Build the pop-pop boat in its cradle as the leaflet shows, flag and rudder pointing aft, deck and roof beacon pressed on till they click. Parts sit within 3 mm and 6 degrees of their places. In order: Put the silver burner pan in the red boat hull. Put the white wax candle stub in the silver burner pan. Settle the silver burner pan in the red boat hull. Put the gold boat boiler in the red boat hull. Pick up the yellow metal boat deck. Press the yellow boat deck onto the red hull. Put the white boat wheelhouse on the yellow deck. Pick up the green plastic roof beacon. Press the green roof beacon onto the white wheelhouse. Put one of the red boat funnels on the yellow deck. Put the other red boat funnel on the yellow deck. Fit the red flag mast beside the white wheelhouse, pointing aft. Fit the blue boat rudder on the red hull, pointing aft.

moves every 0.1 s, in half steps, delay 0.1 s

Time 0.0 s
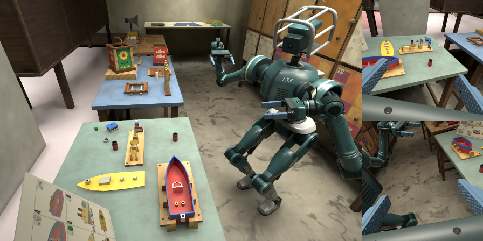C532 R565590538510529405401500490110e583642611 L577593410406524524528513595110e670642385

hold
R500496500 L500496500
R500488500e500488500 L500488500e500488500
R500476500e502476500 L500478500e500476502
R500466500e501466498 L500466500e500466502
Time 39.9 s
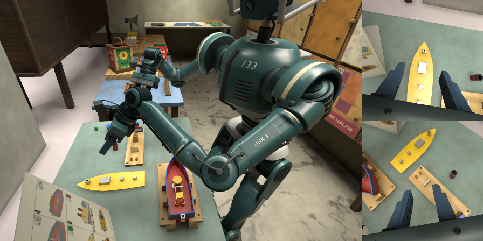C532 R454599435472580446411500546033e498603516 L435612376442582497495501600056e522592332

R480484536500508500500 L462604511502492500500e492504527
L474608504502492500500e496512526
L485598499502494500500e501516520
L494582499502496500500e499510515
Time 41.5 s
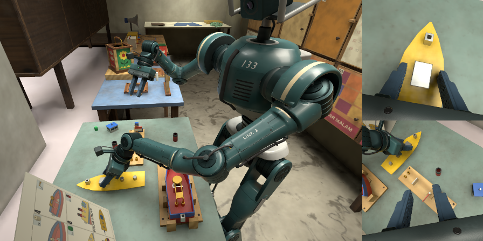C532 R450595444469579447414500551033e500601519 L427656378443582493487499599050e520596343

hold
hold
hold
L500500500500498498460
L500500500500498498460
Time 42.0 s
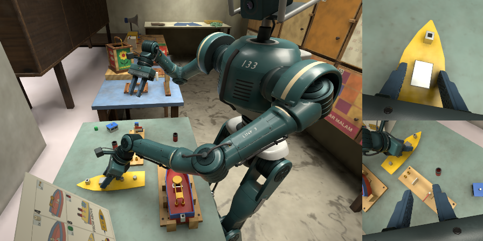C532 R450595444469579447414500551033e500601519 L427657378443582493487499599050e520595342

L500500500500500500460
L500500500500500502460
L500500500500500500500
hold
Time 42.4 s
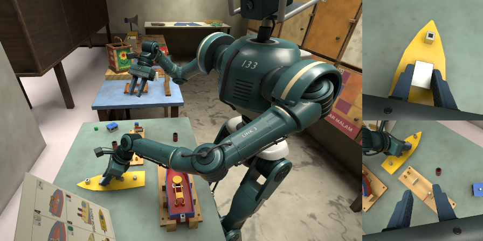C532 R450595444469579447414500551033e500601519 L427657378443582492486500599029e520595343

hold
hold
L498476500500510500500
L499450502500520500500
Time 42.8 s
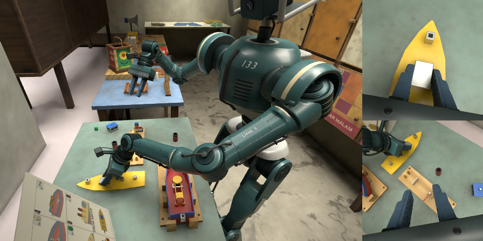C532 R450595444469579447414500551033e500601519 L427656379444582493487500599029e519595343

L501436504500530500500
L505434505500534500500
L517438504500536500500
L534446504500538500500
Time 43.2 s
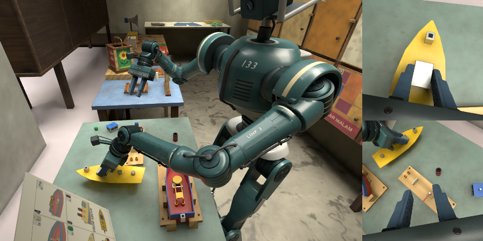C532 R450595444469579447414500551033e500601519 L428642379443582506510500600029e520590334

L550462502500538500500
L564478501500536500500
L570488500500536500500
L574494499500538498500
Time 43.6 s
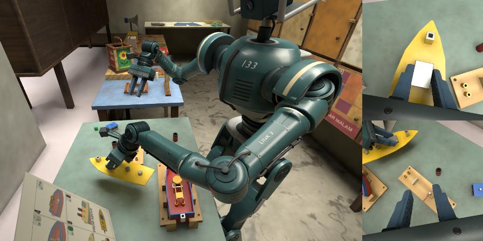C532 R450595444469579447414500551033e500601519 L440635380446582521537500593029e525587321

L576496498500538498500
L576498498500536498500
L576502498500536500500
L576502500500538500500
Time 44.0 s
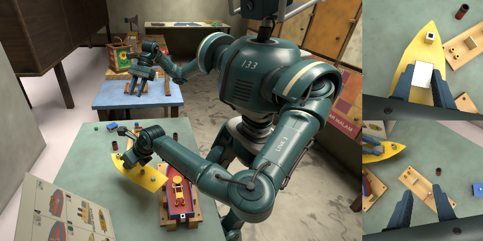C532 R450595444469579447414500551033e500601519 L456634379454582535562501579029e535586310

L578502498500538498500
L576502498500536498500
L576504498501536498500
L577504496500538498500e537486473
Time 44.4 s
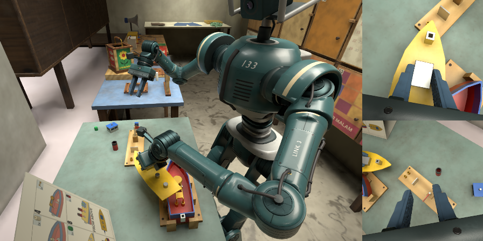C532 R450595444469579447414500551033e500601519 L473634379466582546581501558029e544584302

L577504494500538500500e537486475
L577504494500536500500
L577508496500536498500
L573508497500536498500
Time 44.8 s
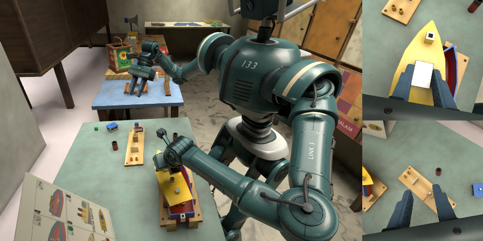C532 R450595444469579447414500551033e500601519 L490634377480582554594501533029e553582296

L563508495500532498500
L550508496500524500500
L530506497500514500500
hold
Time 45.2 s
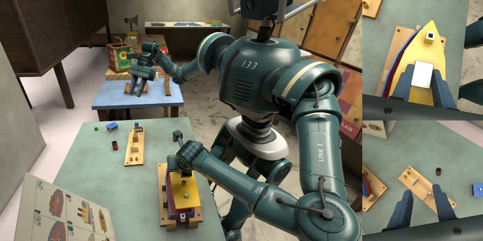C532 R450595444469579447414500551033e500601519 L503636377492582557599501513029e560581293

hold
hold
L485502497
L474506494500498498500
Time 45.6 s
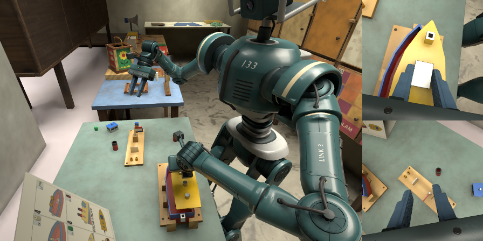C532 R450595444469579447414500551033e500601519 L503636376493582557599500512029e560581293

L474508494
L481508496
hold
hold
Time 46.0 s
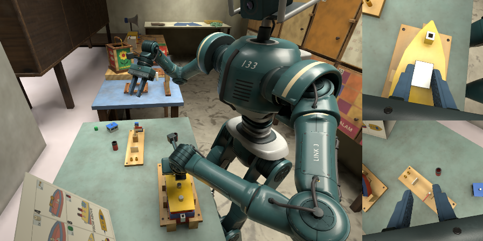C532 R450595444469579447414500551033e500601519 L498638375493582557599499513029e557582294

L500500498
hold
L500500500502500500500
L500502500
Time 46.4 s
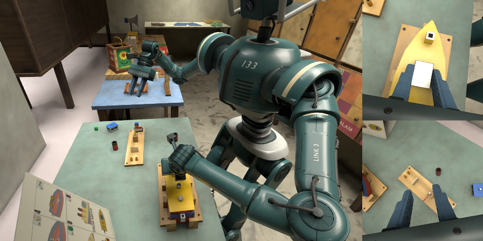C532 R450595444469579447414500551033e500601519 L498638375493582557599499513029e557582294

hold
L500504500
L500506500
L500506500
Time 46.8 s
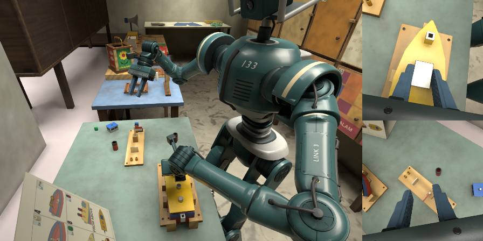C532 R450595444469579447414500551033e500601519 L498639375493581558599499513029e557583294

L500506500
L500508500
L500508500
hold
hold
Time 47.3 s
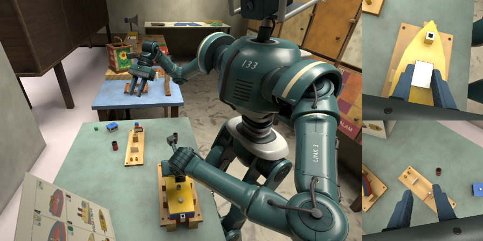C532 R450595444469579447414500551033e500601519 L498640375493581558599499513029e557583295

L502512500
L502518500
L502524500
L502528500
L500528498500500498500
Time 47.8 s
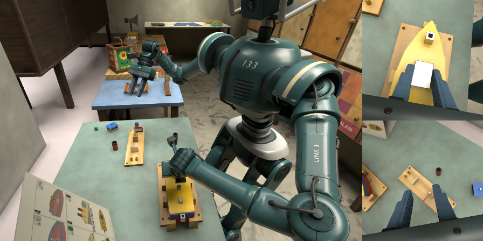C532 R450595444468579447414500551033e500601519 L498640375493581559599500512029e558584295

L500526498
L500516498
L500506498
L500500500
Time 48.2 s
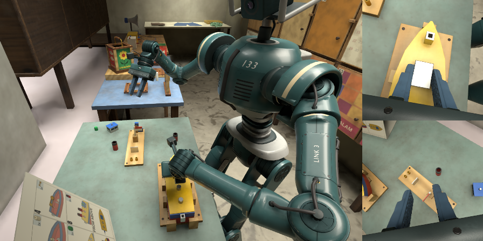C532 R450595444469579447414500551033e500601519 L498640375493580559599499512029e558584295

L500494498
L500490498
L500488500
hold
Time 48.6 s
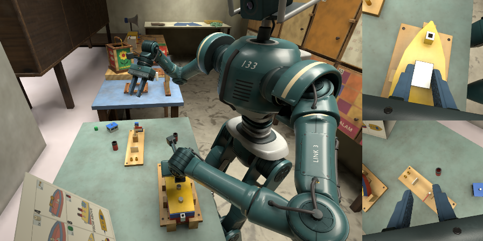C532 R450595444469579447414500551033e500601519 L498639375494581559599498512029e558583295

hold
hold
L500504500
L500510500
L500510500
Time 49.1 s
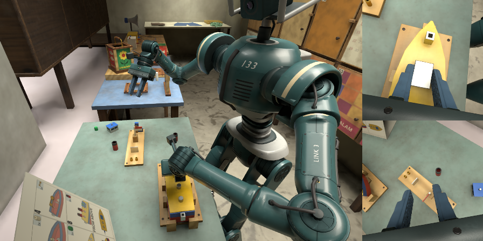C532 R450595444469579447414500551033e500601519 L498639375494581558599499512029e558583295

L500506500500500500511
hold
hold
hold
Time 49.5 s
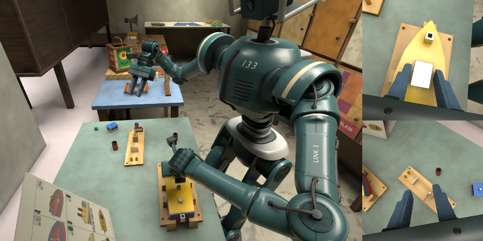C532 R450595444469579447414500551033e500601519 L498640375494581559599499512040e558584295

L500500500
L500488500
L500476500
L500470500
